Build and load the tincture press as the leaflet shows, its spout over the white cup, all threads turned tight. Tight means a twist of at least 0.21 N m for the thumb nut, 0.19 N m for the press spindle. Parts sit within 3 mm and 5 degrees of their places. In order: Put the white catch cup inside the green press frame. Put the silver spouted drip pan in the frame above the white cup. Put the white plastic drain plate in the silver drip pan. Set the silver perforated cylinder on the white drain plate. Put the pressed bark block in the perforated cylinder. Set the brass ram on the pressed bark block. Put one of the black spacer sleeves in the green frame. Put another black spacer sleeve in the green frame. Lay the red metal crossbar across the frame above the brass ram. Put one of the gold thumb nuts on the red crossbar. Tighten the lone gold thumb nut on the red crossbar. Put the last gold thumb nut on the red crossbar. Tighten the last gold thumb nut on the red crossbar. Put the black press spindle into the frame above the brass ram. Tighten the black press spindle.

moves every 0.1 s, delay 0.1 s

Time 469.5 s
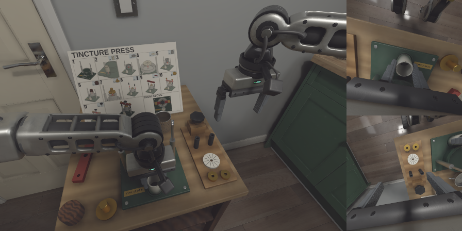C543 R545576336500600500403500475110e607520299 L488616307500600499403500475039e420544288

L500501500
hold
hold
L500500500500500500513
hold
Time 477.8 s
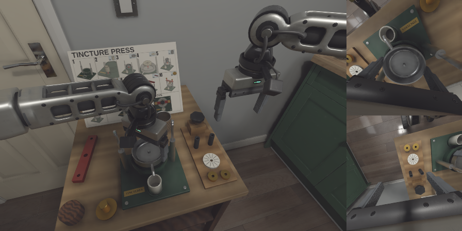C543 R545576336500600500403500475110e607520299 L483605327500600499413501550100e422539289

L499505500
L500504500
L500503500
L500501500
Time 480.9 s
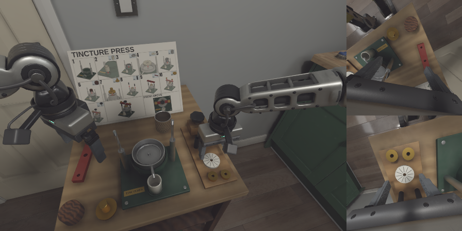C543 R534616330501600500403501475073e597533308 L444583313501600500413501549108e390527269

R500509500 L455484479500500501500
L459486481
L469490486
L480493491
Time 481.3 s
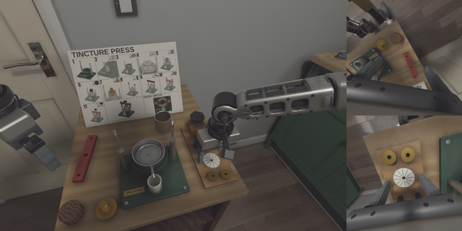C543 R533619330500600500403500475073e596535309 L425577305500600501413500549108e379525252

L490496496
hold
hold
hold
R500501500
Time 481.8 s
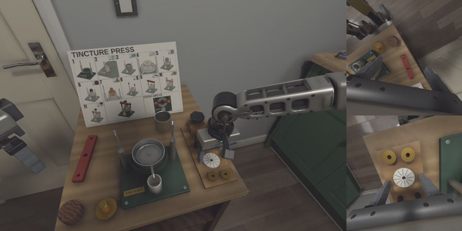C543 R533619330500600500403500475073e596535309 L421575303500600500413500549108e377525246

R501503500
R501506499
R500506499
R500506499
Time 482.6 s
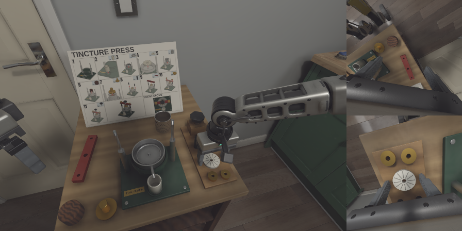C543 R534623330500600500403500475073e595537309 L421575303500600500413500549108e377525247

R500500499500500500475
hold
hold
hold
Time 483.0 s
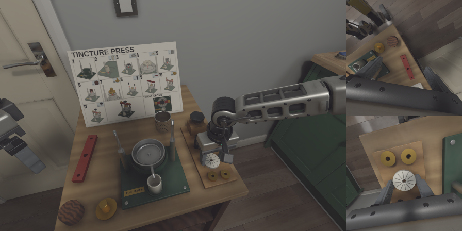C543 R534623330500600500403500475055e595537309 L421575303500600500413500549108e377525247

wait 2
R500491501500500500490
R500481501
R500471500
R500464499
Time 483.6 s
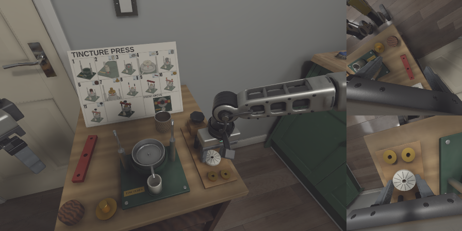C543 R534617330500600500403500475055e596535308 L421575303500600500413500549108e377525247

R500456500
R499452499e507479495
R495450496e502478498
R488452492e498481501
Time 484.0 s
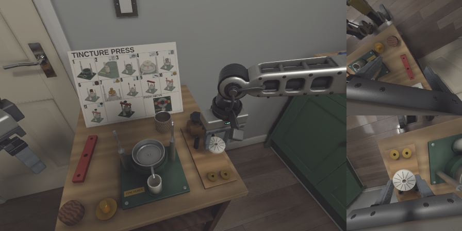C543 R533598330500600500403500475055e599529306 L421576303500600500413500549108e377525247

R480457487e489482506
R472463482
R466469479
R461475479
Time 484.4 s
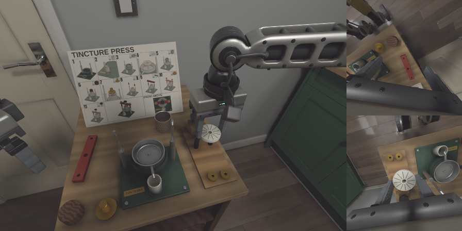C543 R523580323500600500403500475055e595520309 L421576303500600500413500549108e377525247

R457480484
R453484492e456486516
R451490503e453490514
R452497513e453495511
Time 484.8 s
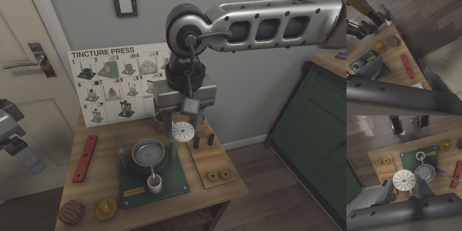C543 R504572318501600500403501475055e578514316 L421576303500600500413500549108e377525247

R456509518
R461521519 L500500500
R472535515
R483545510
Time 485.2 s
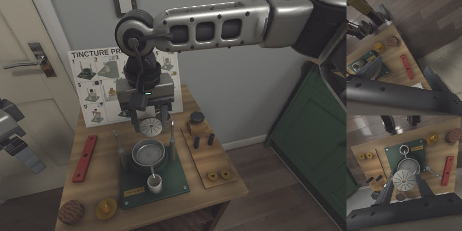C543 R486577325501600499403501475055e559515320 L421576303500600500413500549108e377525247

R493548505
R498545502
R500534500
R501522500
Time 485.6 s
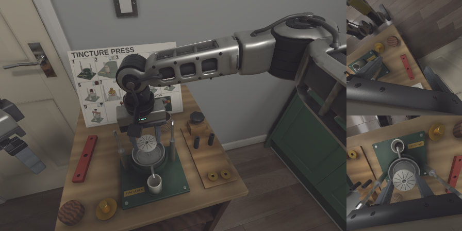C543 R482595327500600500403500475055e552525322 L421576303500600500413500549108e377525247

R501511501
hold
hold
hold
R500504500
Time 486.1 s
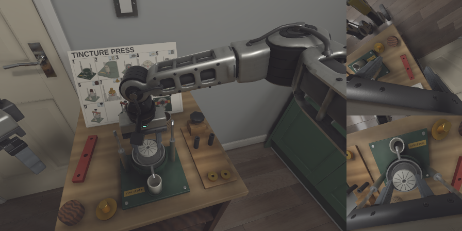C543 R482601327500600500403500475055e552528322 L421576303500600500413500549108e377525247

R500509500
R500510500
R500508500
R500509500
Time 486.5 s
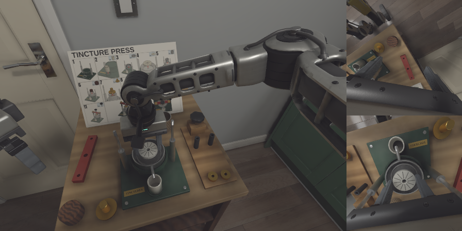C543 R482604327500600500403500475055e552530322 L421576303500600500413500549108e377525247

R500510500
R500508500
R500505500
hold
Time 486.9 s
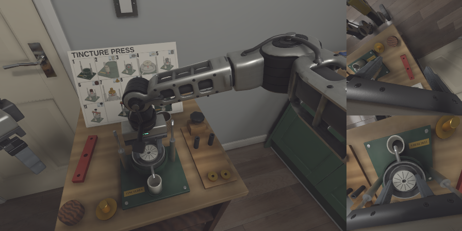C543 R482608327500600500403500475055e551532322 L421576303500600500413500549108e377525247

hold
hold
R500500500500500500510
R500500500500500500508
hold
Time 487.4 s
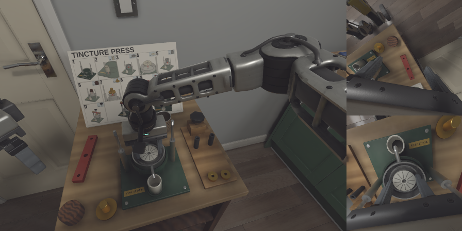C543 R482608327500600500403500475065e551532322 L421576303500600500413500549108e377525247

hold
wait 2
R500490500
R500479500500501500503
R499466501500506500500
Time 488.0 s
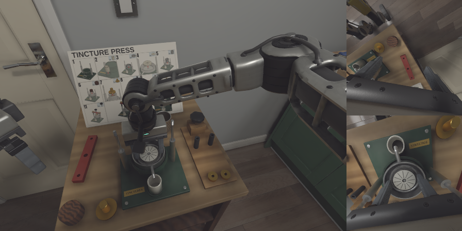C543 R483606327500600500403500475063e551532322 L421576303500600500413500549108e377525247

R498460504500512500503e502475499
R492465518500516500500e494480499 Le500498499
R487476533500517500504
R484489544500517500500
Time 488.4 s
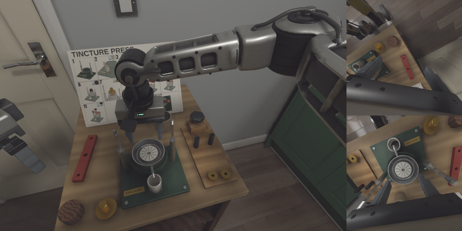C543 R481591331500600500400500490069e551523322 L421575303500600500413500549108e377525247

R486499549500516500503
R496508550500517500500
R508515549501517500503
R521520545501516500500
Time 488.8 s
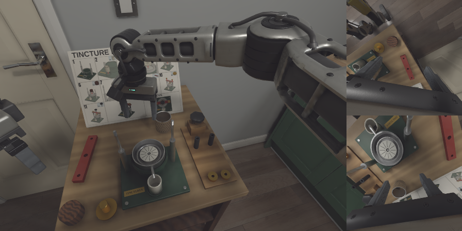C543 R476589351500600499401500516076e541525321 L421576303500600500413500549108e377525247

R528524540501514500503
R529528533501514500500
R524530526501514500500
R515527517500512500500
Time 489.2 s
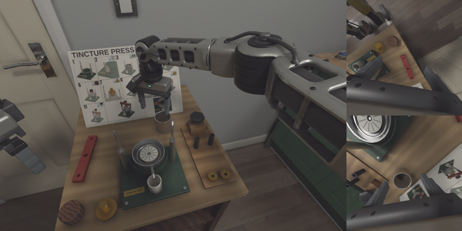C543 R487599368500600500408500538082e539533320 L421576303500600500413500549108e377525247

R506521507500509500500
R502511502501505500500
R501504501501502500503
hold
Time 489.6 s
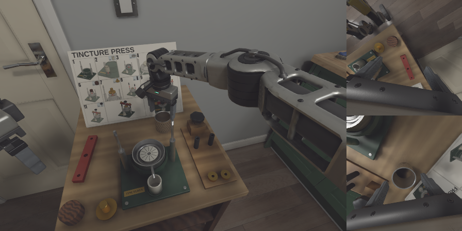C543 R491609373500600500414500551082e538538320 L421576303500600500413500549108e377525247

hold
hold
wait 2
R500502500
R501504500
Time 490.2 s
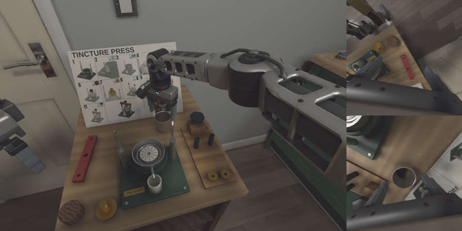C543 R491609373500600500414500551085e538538320 L421576303500600500413500549108e377525247

R501506499
R501506500
R500506500
R500506500
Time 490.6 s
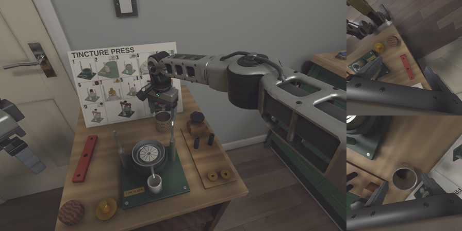C543 R492611373500600500414500551085e538539319 L421576303500600500413500549108e377525247

R500506500
R500505500
R500505500
R500506500
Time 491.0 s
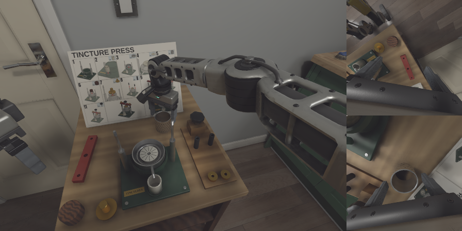C543 R492614373500600500414500551085e537541319 L421576303500600500413500549108e377525247

R500506500
R500505500
R500503500
hold
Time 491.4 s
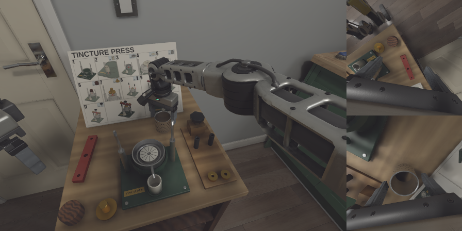C543 R492616373500600500414500551085e536542319 L421576303500600500413500549108e377525247

hold
R500500500500500500472
hold
hold
hold
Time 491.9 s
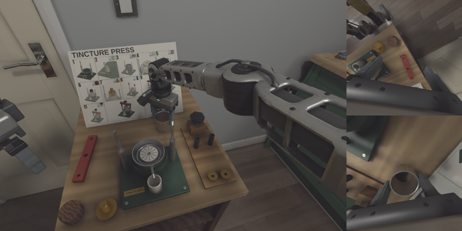C543 R492616373500600500414500551064e536543318 L421576303500600500413500549108e377525247

hold
hold
R500491500500500500490
R500481500
R500471500
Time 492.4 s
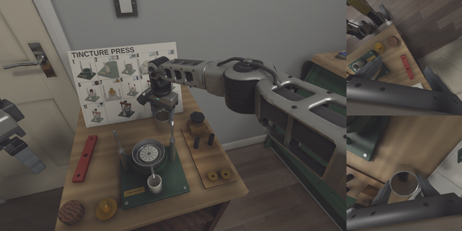C543 R491613373500600500414500551064e536542319 L421576303500600500413500549108e377525246

R497466497
R488465487
R478467476
R473470470
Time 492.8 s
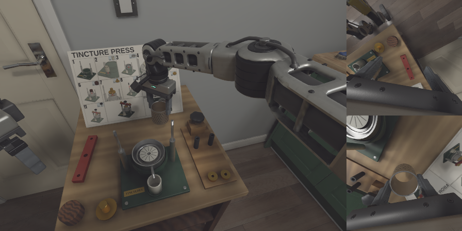C543 R488599369500600500414500551064e540534320 L421576303500600500413500549108e377525246

R472474467
R477478461
R485482457
R497488454e517483501
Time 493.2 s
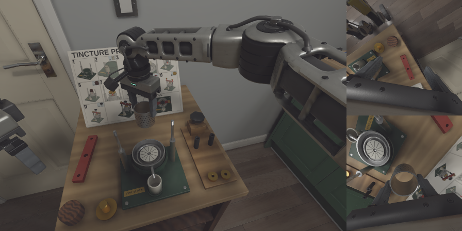C543 R477589353500600501414500551064e541526321 L421576303500600500413500549108e377525246

R507494452
R514500454
R516505460
R512510473
